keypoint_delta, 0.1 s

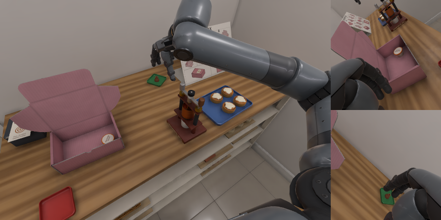R -4 299 474, 3 100 7, -55 -4 83, 90, tips 17 -7 124, 28 100 125, 6 100 125, -13 40 67. L -548 390 223, -1 100 0, -79 -1 -61, 32, tips 16 -22 123, 26 -71 124, 6 -70 125, -15 -71 121. Base. Head -17 47. Camera 1466, 0 73 68, 100 0 0

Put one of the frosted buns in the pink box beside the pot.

R551492519495500490511501509t500500501i500499500m500500500r500500500 L500500500504500503497500497t500500500i500500500m500500500r500500500 B500500500 E500500
